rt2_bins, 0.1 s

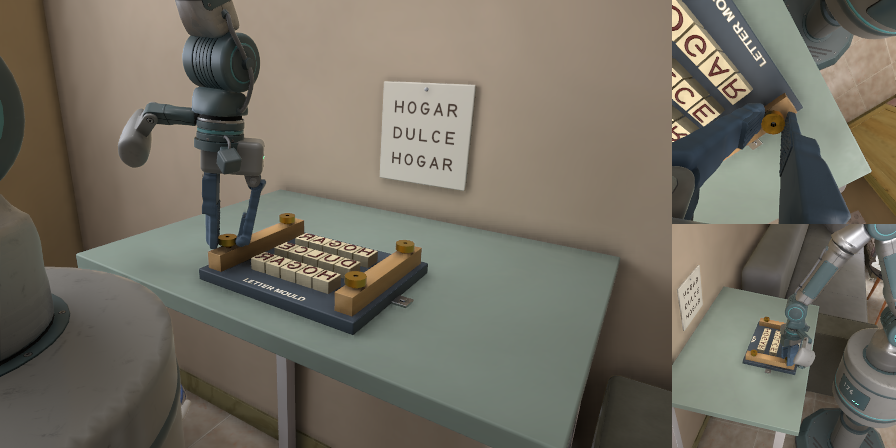R 340 -205 58, 1 8 -100, 14 99 8, 26. Base. Camera -348 -220 311, 92 -22 -32, -22 -97 2

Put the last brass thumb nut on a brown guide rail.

0 130 127 128 128 128 83 216 128 128 128
